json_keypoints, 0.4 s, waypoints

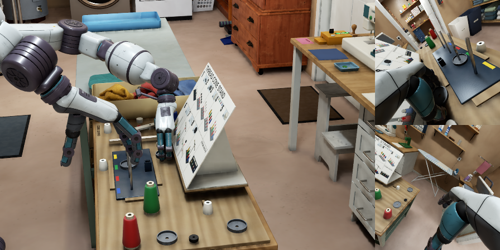R 536 -625 404, 0 0 -100, 100 0 0, 119, tips 21 -14 152, 30 130 154, 6 130 155. L 746 113 32, 1 -1 -100, 3 100 -1, 65, tips 21 -15 153, 33 -100 155, 9 -101 155. Base. Camera 563 -1747 971, 13 90 -41, 99 -15 -2
{"right": {"points": [535.8, -625.1, 524.0, 466.6, -624.9, 403.8, 605.6, -624.9, 404.1], "thumb": [21.3, -13.6, 151.9], "index": [29.9, 129.6, 153.6], "middle": [5.8, 130.3, 154.5]}, "left": {"points": [745.2, 113.3, 152.0, 747.5, 155.1, 31.7, 744.7, 70.0, 32.2], "thumb": [21.4, -14.8, 153.1], "index": [33.4, -100.1, 154.8], "middle": [9.2, -100.7, 154.5]}, "base": [0.0, 0.0, 0.000]}

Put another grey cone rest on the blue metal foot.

{"right": {"points": [538.1, -624.3, 523.8, 468.7, -624.2, 403.8, 607.7, -624.2, 403.9], "thumb": [21.2, -13.5, 151.9], "index": [30.0, 129.5, 153.6]}, "left": {"points": [744.8, 114.6, 146.9, 746.6, 146.9, 26.6, 744.2, 79.5, 27.3], "thumb": [21.4, -19.4, 153.1], "index": [33.3, -95.7, 154.8], "middle": [9.2, -96.3, 154.5]}, "base": [0.0, -0.1, 0.000]}
